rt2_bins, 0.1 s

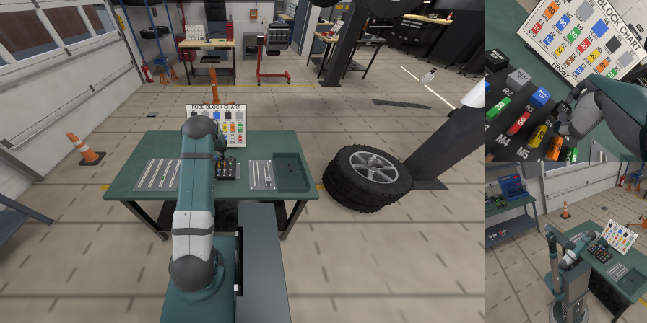R 74 -647 81, 0 0 -100, 0 -100 0, 13, tips 17 27 107, 17 65 109, 6 45 63. Base. Head -90 47. Camera -60 93 817, 0 -69 -73, -100 0 0

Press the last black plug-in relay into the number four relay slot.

0 128 128 127 128 128 128 255 129 135 123 130 122 123 128 128 128 128 128 128 128 128
